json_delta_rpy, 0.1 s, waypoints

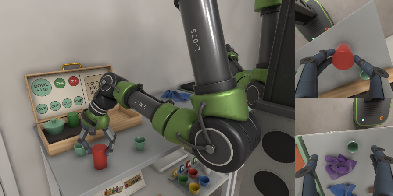R 298 -431 973, 0 0 -100, 0 100 0, 126, tips 0 -75 146, 12 74 147, -12 74 147. L 331 303 918, 1 0 -100, 58 81 0, 43, tips 0 30 145, 12 -29 147, -12 -31 147. Base. Camera -204 505 1290, 75 -58 -32, -62 -79 -1

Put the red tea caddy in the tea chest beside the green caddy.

{"right": {"position": {"x": 0.1, "y": 0.1, "z": 0.0}, "thumb": {"thumb_x": 0.0, "thumb_y": 0.1, "thumb_z": 0.0}, "index": {"index_x": 0.0, "index_y": -0.1, "index_z": 0.0}, "middle": {"middle_x": 0.0, "middle_y": -0.1, "middle_z": 0.0}}, "left": {"position": {"x": 10.2, "y": -3.0, "z": 62.4}, "rotation": {"roll": 0.1, "pitch": 0.4, "yaw": 0.0}, "grip": 0.23, "thumb": {"thumb_x": 0.0, "thumb_y": -13.4, "thumb_z": -3.1}, "index": {"index_x": 0.0, "index_y": 9.2, "index_z": -2.1}, "middle": {"middle_x": 0.0, "middle_y": 11.9, "middle_z": -2.9}}, "base": {"forward": -0.1, "left": -0.7, "turn_left": 0.0}}
